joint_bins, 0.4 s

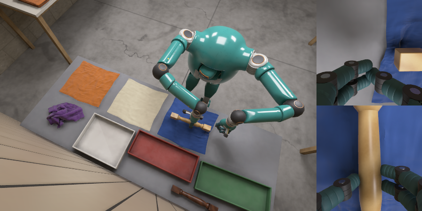R joints 116 37 -87 90 97 -78 -106, 491 11 62, 0 0 -100, -100 -7 0, 24, tips 0 -20 144, 12 21 145, -12 22 146. L joints 103 70 -71 109 -84 88 -28, 481 194 108, -1 -1 -100, -1 -100 1, 0, tips 0 4 145, 12 -4 146, -12 -5 146. Torso joints 411. Base. Camera 922 -72 1116, -39 -15 -91, -40 92 2

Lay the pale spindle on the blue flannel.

133 139 126 153 130 130 150 19 128 128 128 128 128 128 128 128 128 129 109 124 117 120 127 134 0 128 128 128 128 128 128 128 128 128 128 128 128 128
